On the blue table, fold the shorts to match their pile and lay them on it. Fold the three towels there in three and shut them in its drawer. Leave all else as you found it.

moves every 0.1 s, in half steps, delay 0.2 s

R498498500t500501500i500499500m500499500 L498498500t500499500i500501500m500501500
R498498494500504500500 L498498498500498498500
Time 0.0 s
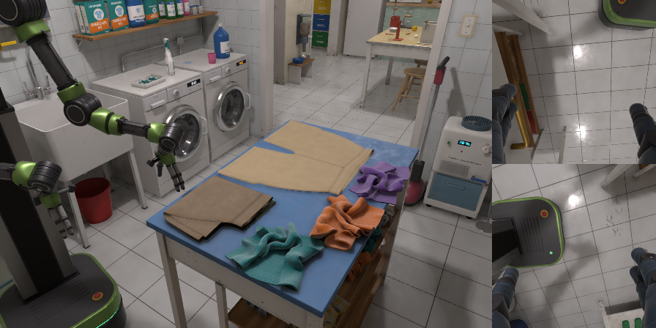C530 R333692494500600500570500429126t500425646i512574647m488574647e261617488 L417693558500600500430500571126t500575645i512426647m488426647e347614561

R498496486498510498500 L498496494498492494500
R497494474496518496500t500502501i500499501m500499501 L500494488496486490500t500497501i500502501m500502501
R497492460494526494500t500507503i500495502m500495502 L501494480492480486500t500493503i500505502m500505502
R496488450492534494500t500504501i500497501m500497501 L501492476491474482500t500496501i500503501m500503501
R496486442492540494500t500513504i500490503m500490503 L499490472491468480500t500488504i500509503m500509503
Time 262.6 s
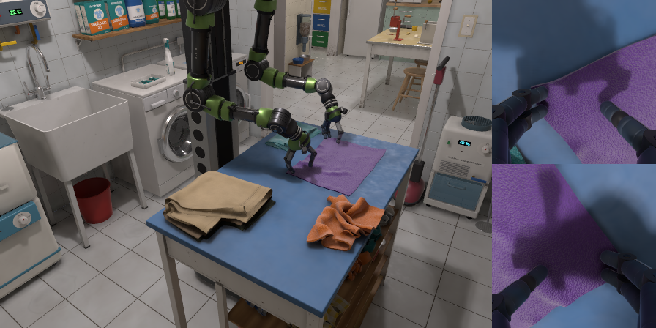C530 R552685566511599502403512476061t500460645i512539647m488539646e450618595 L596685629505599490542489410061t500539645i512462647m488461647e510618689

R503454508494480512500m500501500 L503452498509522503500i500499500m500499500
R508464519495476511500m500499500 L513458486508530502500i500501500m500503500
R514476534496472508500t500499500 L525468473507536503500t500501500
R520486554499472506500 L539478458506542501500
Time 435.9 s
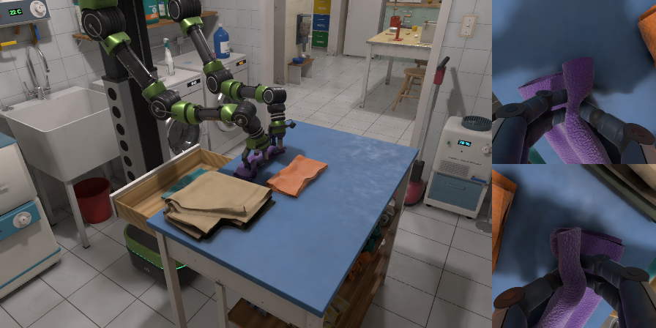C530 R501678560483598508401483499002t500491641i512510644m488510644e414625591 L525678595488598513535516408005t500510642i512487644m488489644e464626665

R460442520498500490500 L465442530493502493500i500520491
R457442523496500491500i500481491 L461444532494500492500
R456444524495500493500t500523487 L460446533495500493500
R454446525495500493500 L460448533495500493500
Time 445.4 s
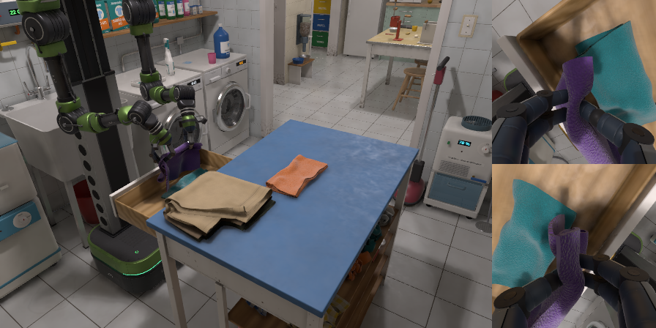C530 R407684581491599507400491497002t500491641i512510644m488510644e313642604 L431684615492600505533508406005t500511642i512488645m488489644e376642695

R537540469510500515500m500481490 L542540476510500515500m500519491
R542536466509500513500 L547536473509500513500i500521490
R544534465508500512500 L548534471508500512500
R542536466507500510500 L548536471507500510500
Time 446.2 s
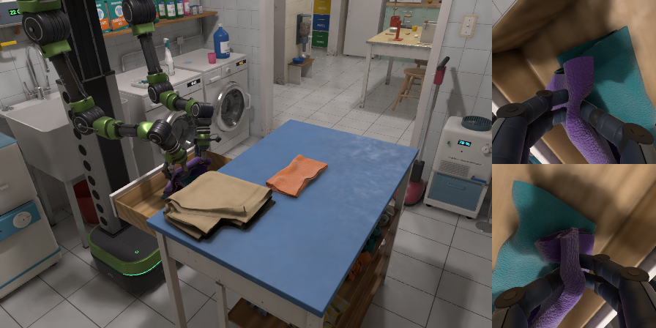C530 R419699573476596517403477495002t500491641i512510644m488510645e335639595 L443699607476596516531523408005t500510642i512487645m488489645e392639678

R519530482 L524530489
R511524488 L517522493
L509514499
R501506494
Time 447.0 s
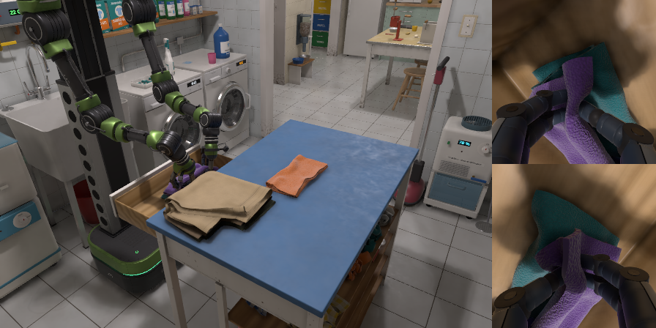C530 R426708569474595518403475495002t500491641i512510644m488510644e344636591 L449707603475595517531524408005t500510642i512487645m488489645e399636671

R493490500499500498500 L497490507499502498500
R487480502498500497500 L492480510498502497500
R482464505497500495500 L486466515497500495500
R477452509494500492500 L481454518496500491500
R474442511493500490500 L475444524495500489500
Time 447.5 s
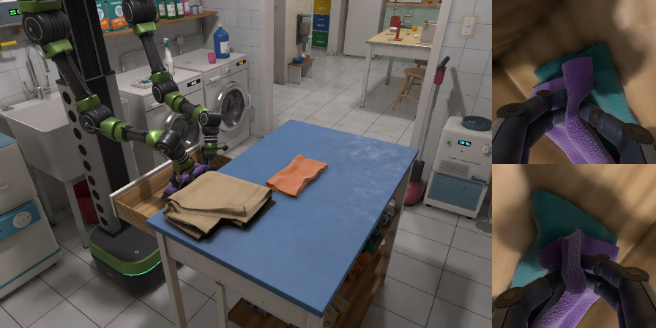C530 R425705569476595517403476495002t500491641i512510644m488510645e341637592 L449705603476596516530523408005t500510642i512487645m488489645e397637673

R469436514493500490500 L472436527493500490500
R467432516493500490500 L471434528493500490500
R465432517493500490500 L469432526493500490500
R465430517493500490500 L468432527493500490500
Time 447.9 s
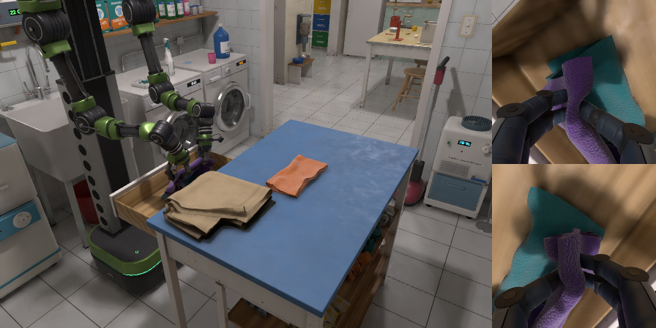C530 R421696572481597514402482496002t500491641i512510644m488510644e333640596 L444696606482598512532517407005t500510642i512487645m488489645e390640679

R465430517493500490500 L469432529496500491500
R464430518493500490500 L469432529496500491500
R462432519494500492500 L468432527496502491500
R460434520494500492500 L464434529494502492500
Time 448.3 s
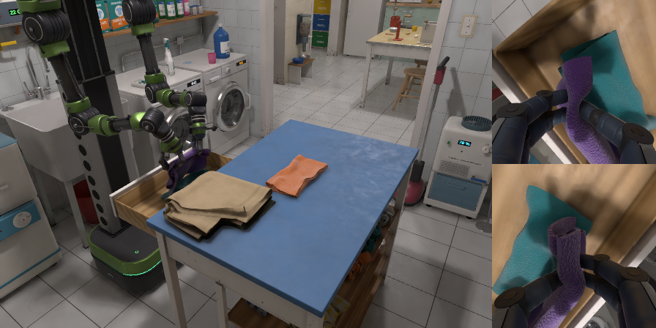C530 R416685575487599510401488497002t500491641i512510644m488510644e326641599 L439685609487599508533512406005t500510642i512487645m488489645e384641685

R460436523494498492500 L464438532494500492500
R457438525494500492500 L461440535495500493500
R453440527495500493500 L459442536495500493500
R447442529495500496500 L455444536
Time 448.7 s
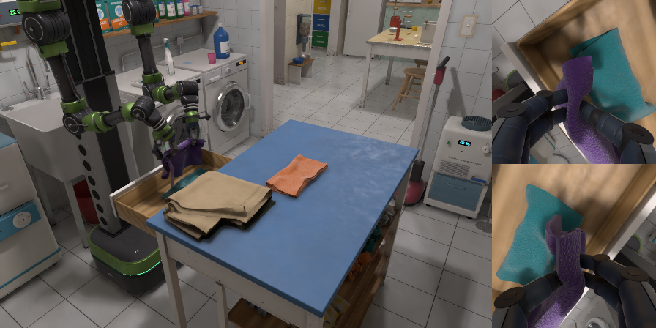C530 R410674579493599507400493497002t500491641i512510644m488510644e319642602 L434675613492600505533507406005t500511642i512488645m488490644e379642691

R444446531 L451448541498500494500
R442458533498500497500 L447460544
R439472535498500497500 L444472546
R432488539 L438490548499500498500t500474485
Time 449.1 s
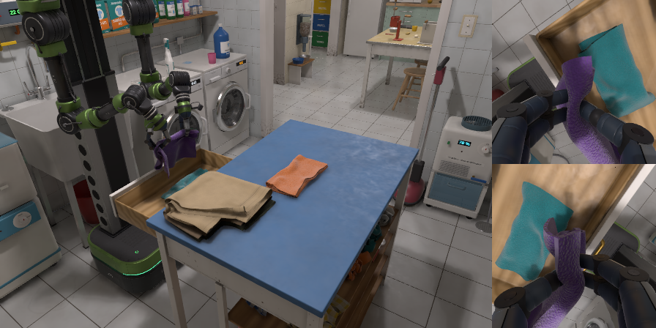C530 R403667583495600505400495497002t500491641i512510644m488510644e313642604 L427667618495600503533505406005t500511642i512488645m488490644e375642696

R429500542 L435502550
R434512538 L440514547
R445522533 L451524541
R460542523501500502500 L466542531501500502500
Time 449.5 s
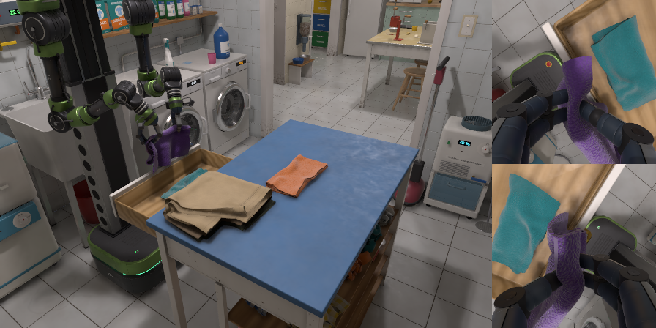C530 R394665590496600504400496497002t500491641i512510644m488510644e302642606 L417665625496600502533503406005t500511642i512488645m488490644e369641705

R473558514502500503500 L479560522502500503500
R486568505503500505500 L491570511503500505500
R499568496505500507500 L504570502506500505500
R519562482506500508500 L525560490507500507500
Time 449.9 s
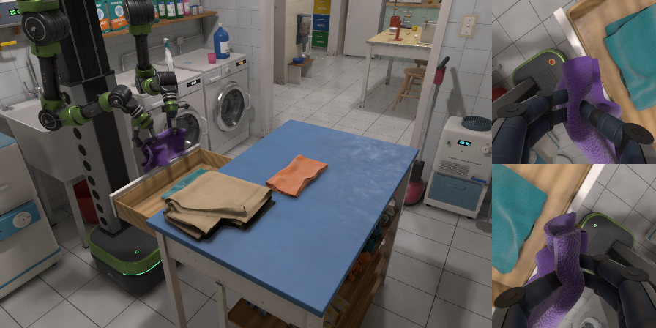C530 R388672594495600504400495497002t500491641i512510644m488510644e292640608 L411672629495600503533504406005t500511642i512488645m488490644e364639714

R537554469507500510500 L543552478507500510500
R549546461507500510500 L554546470507500510500
R552542459507500510500 L557542466508500512500
R548536460507500510500 L553536468507502510500
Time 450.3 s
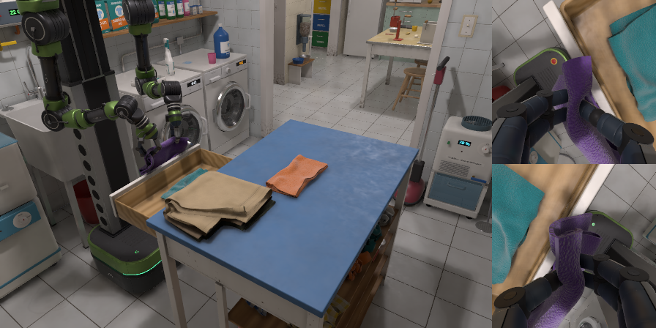C530 R391682592490599508401490497002t500491641i512510644m488510644e296640608 L415682627490599506533509406005t500510642i512488645m488490644e365640711

R541530464506500508500 L547530473506502508500
R532522473505498507500 L538522481505500507500
R524514479 L528516488505500504500
R513508486501500502500 L518510495
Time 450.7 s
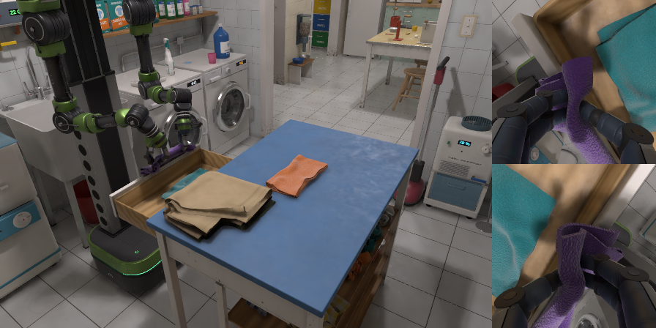C530 R399688586484598512401485496002t500491641i512510644m488510644e308642605 L423688621485598510532514406004t500510642i512488645m488490645e372642700

L509504499
R498500494500500500500
hold
hold
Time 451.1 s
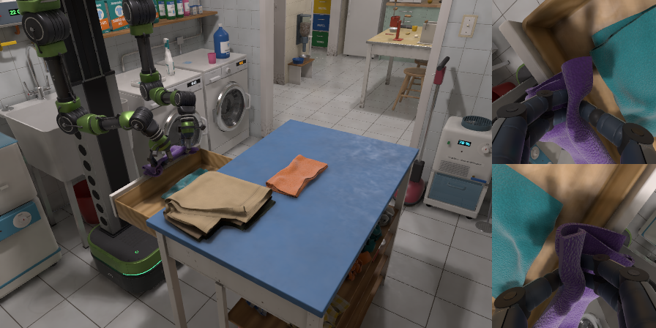C530 R402690584483598513401483496002t500491641i512510644m488510644e313642604 L426690619483598512532517407004t500510642i512488645m488490645e375642696

R496498498
R499502496 L505502504
R504506492501500502500 L510508500501500502500
R514516488503500505500 L518516495503500505500
R522524482505500507500 L528524488505500507500
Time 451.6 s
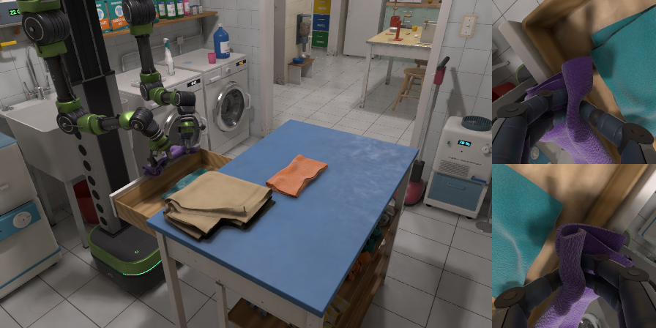C530 R402690584483598513401483496002t500491641i512510644m488510644e313642604 L426690619483598512532516407004t500510642i512488645m488490645e375642696

R528534478506500508500 L535532481506500508500
R532540473506500508500 L538538478506500508500
R534544472506500508500 L540544477506500508500
R536546471506500508500 L540546477506500508500
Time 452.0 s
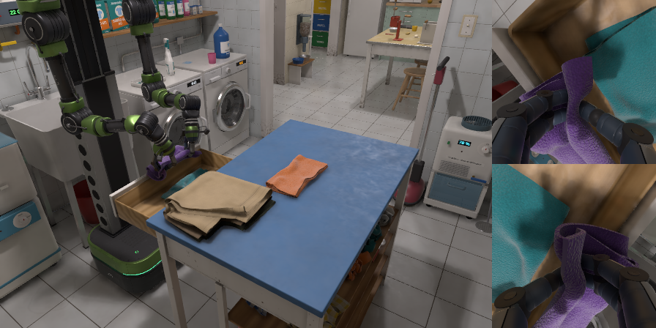C530 R407695581478596516402479495001t500491641i512510644m488510644e321642601 L431695615478597514531521407004t500510642i512487645m488489645e381642689

R537546469505500507500 L542546476505500507500
R539542468503500505500 L543542475505500507500
R542536466502500503500 L547536473
R545528464 L550528470
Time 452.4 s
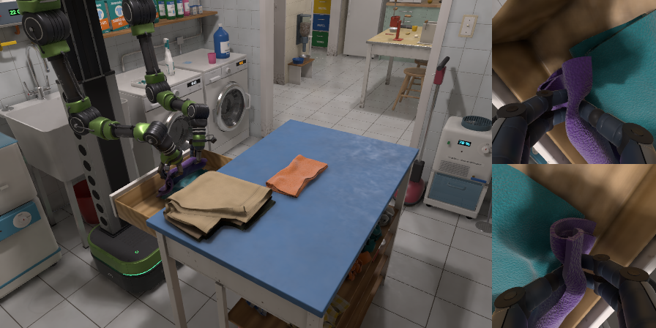C530 R413702577474595519403475495001t500491641i512510644m488510645e328641598 L436702612474595517530524408004t500510642i512487645m488489645e386641683

R545522464 L550522470
R545514467498500497500 L548514471499502496500
R538508471 L542508476
R529502475 L534502482
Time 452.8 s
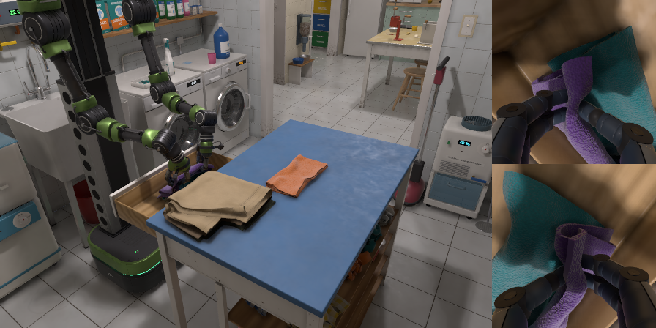C530 R420707572473594520404473494001t500491641i512510644m488510645e338639594 L444707606473595518530526408004t500510642i512487645m488489645e394639676

R517500483 L522500490499500498500
R509498489 L512498496
hold
L502498503
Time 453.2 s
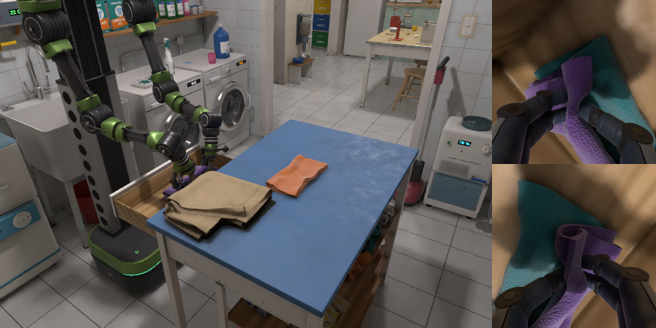C530 R425708569474595519403474495001t500491641i512510644m488510644e344636591 L449708603474595518530525408004t500510642i512487645m488489645e399636671

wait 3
R498498497499500498500 L501498504499500498500t500475486
Rt500522488m500482491 Lt500476486i500521490
Rt500520490i500483492m500483492 Lt500478488i500519492m500517492
R497496495499500498500t500516493i500486494m500487494 Lt500482491i500515494m500513494
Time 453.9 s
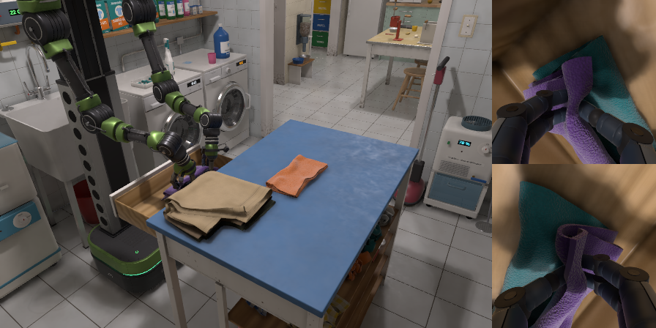C530 R426708569474595519403475495001t500491641i512510644m488510645e344636591 L450708602475595517530524408004t500510642i512487645m488489645e399636671

Rt500514494i500488495m500488495 L501500504499500498500t500484493i500514495m500512495
R497496495499500498500t500509497i500492497m500492497 L502500503t500489496i500510496m500508497
R498498494498500497500t500498501i500501500m500502500 L502500503498500497500t500501500i500501499m500499500
R500498493494500492500t500490503i500507501m500508501 L506498501495500493500t500508502i500495501m500493501
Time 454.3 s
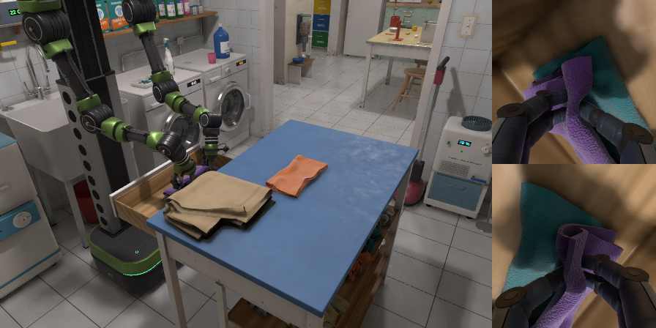C530 R426708568475595518403476495003t500491642i512511645m488511645e344636591 L450708602475596516530524408006t500511643i512487646m488489645e399637671

R502498489491500487500t500490503i500508502m500508501 L507498500491500487500t500509502i500494501m500492501
R508498487487500482500t500488502i500510501m500510501 L514496495487500482500t500511502i500492501m500490501
R511496485486500480500t500493501i500506501m500506501 L517496493486500480500m500494500
R514498485485500479500t500495500i500505500m500506500 L519498492486500480500i500495500m500495500
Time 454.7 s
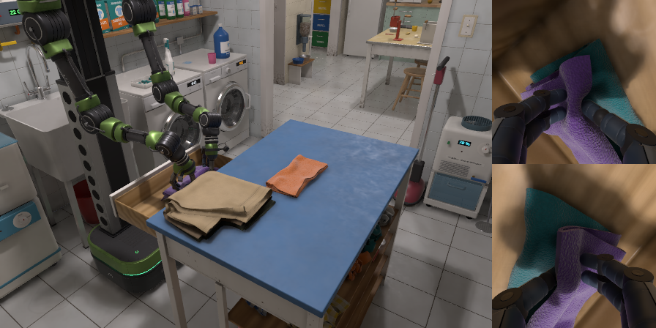C530 R427708567480597515402480496019t500481645i512518646m488518646e341637592 L451708602480597514531520407020t500519645i512482647m488482646e397638673

R514496485486500480500t500497500i500504500 L519496492486500480500t500503500i500496500m500497500
R511492488487500482500t500496500i500505500m500505500 L514492495487500482500t500503500i500496500m500496500
R506484491490500485500 L509484499490500485500t500503500i500496500m500496500
R499470496492500488500t500496500i500505500m500505500 L506470501492500488500t500504500i500495500m500495500
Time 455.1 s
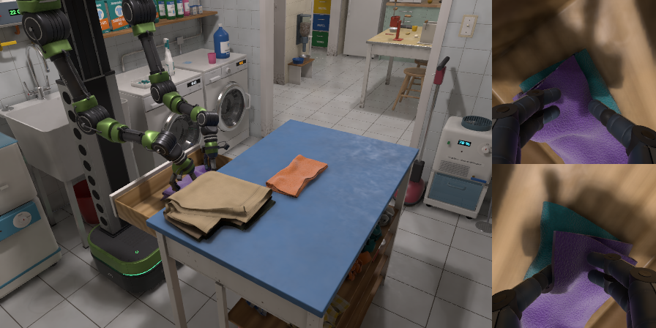C530 R429708564491599507400491497033t500474646i512524647m488524647e338639593 L454708601491599506533509406033t500526646i512475647m488476647e394639676

R499454498493500490500 L502456503493500490500i500497500
R497446499t500495500i500505500m500505500 L501446504t500505500i500495500m500495500
R497442499497500495500t500497500i500503500 L501442504497500495500t500503500i500497500m500497500
R496440498t500495500i500504500m500505500 L499440506t500505500i500495500m500495500
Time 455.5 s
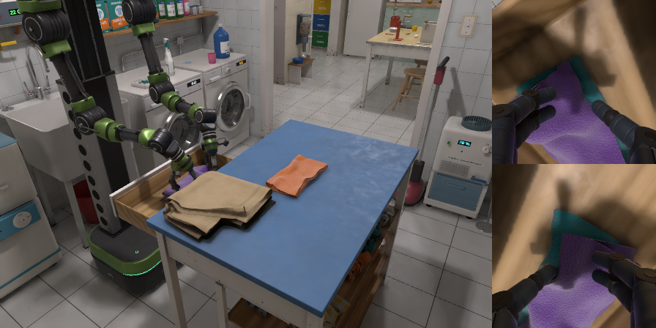C530 R430704563497600503400497497042t500470646i512529647m488529647e335639595 L456704600497600502533503406042t500530646i512471647m488471647e392640678

R494438499i500503500 L498438504
R493434500t500495500i500505500m500505500 L496432505499500498500t500505500i500495500m500495500
R493430500499500498500 L496430505
R491432501t500496500i500505500m500504500 L496432508t500504500i500496500m500496500
